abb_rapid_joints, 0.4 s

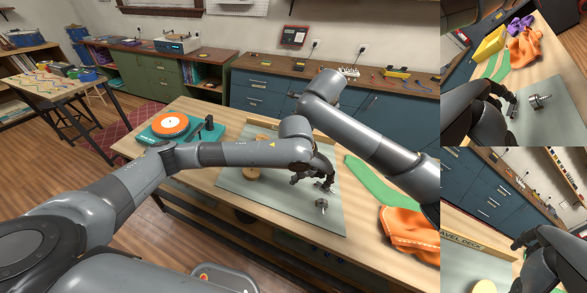R joints 60 51 -49 100 34 -103 76, 661 -241 162, 0 -17 -98, 83 -55 10, 55, tips 17 -3 123, 28 95 125, 6 44 75, -13 40 67. L joints 63 18 -60 105 60 -68 11, 442 -209 85, 0 -3 -100, -18 98 -3, 55, tips 17 2 123, 28 -95 125, 6 -44 75, -13 -40 67. Torso joints 608. Base. Camera 129 18 514, 68 16 -72, 23 -97 0
T_ROB_R: MoveAbsJ [59.7,51.4,-49.4,99.7,33.8,-103.0,76.3], vmax, fine, tool0;
T_ROB_R: g_MoveTo 55.4;
T_ROB_R: Set_thumb [16.5,-2.6,123.3];
T_ROB_R: Set_index [28.0,94.9,124.8];
T_ROB_R: Set_middle [5.6,43.8,74.7];
T_ROB_R: Set_ring [-13.1,40.2,66.8];
T_ROB_L: MoveAbsJ [62.6,17.6,-60.4,105.0,59.8,-67.5,11.2], vmax, fine, tool0;
T_ROB_L: g_MoveTo 55.3;
T_ROB_L: Set_thumb [16.6,2.5,123.4];
T_ROB_L: Set_index [28.0,-94.8,125.0];
T_ROB_L: Set_middle [5.6,-43.7,75.1];
T_ROB_L: Set_ring [-13.1,-40.4,66.8];
Set_torso [608.3];
Set_base [0.0,0.0,0.0];

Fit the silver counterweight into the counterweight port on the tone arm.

T_ROB_R: MoveAbsJ [59.7,51.4,-49.4,99.9,33.8,-103.2,76.4], vmax, fine, tool0;
T_ROB_R: g_MoveTo 55.5;
T_ROB_R: Set_thumb [16.6,-2.5,123.4];
T_ROB_R: Set_index [27.6,94.7,124.8];
T_ROB_R: Set_middle [5.6,43.8,74.3];
T_ROB_R: Set_ring [-13.1,40.2,66.4];
T_ROB_L: MoveAbsJ [62.5,17.8,-60.4,105.3,59.7,-67.6,11.3], vmax, fine, tool0;
T_ROB_L: g_MoveTo 55.1;
T_ROB_L: Set_thumb [16.5,1.9,123.4];
T_ROB_L: Set_index [27.7,-95.0,125.0];
T_ROB_L: Set_middle [5.6,-43.7,74.7];
T_ROB_L: Set_ring [-13.2,-40.4,66.4];
Set_base [16.1,-1.2,-8.8];
